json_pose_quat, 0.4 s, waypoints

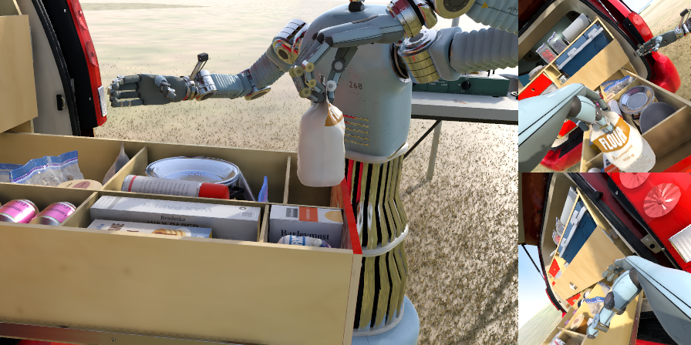R 492 -338 253, 63 77 -10, 78 -62 11, 108, tips 16 23 126, 25 155 127, 7 155 127, -11 156 122, -28 156 103. L 542 188 339, 4 -7 -100, -57 82 -8, 3, tips 17 -74 127, 24 -93 127, 6 -93 127, -11 -91 123, -28 -93 106. Camera 1265 643 491, -74 -59 -33, -64 77 5
{"right": {"position": [0.492, -0.338, 0.253], "rotation": [0.255, -0.652, -0.357, -0.619], "gripper": 0.108, "thumb": [0.016, 0.023, 0.126], "index": [0.025, 0.155, 0.127], "middle": [0.007, 0.155, 0.127], "ring": [-0.011, 0.156, 0.122], "little": [-0.028, 0.156, 0.103]}, "left": {"position": [0.542, 0.188, 0.339], "rotation": [0.009, -0.299, 0.953, -0.039], "gripper": 0.003, "thumb": [0.017, -0.074, 0.127], "index": [0.024, -0.093, 0.127], "middle": [0.006, -0.093, 0.127], "ring": [-0.011, -0.091, 0.123], "little": [-0.028, -0.093, 0.106]}}

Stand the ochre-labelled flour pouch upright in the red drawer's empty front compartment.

{"left": {"position": [0.539, 0.189, 0.206], "rotation": [0.010, -0.299, 0.953, -0.041], "gripper": 0.000, "thumb": [0.017, -0.080, 0.126], "index": [0.024, -0.090, 0.126], "middle": [0.006, -0.091, 0.126], "ring": [-0.011, -0.091, 0.122]}}
